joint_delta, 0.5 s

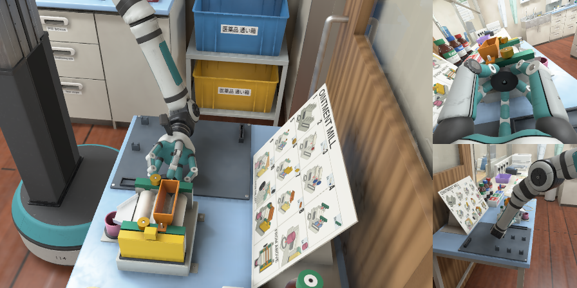R joints 32 108 42 65 -72 133, 532 -545 72, -3 -100 -7, -34 8 -94, 43, tips 0 -30 146, 28 -9 146, 17 23 146, -18 25 146, -29 -9 146. Torso joints 929. Base. Camera 679 -1193 776, -4 75 -66, 100 8 4

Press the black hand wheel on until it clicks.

R494490521501492511485t500531480i458509470m475464469r522463470l540516470 B500500500
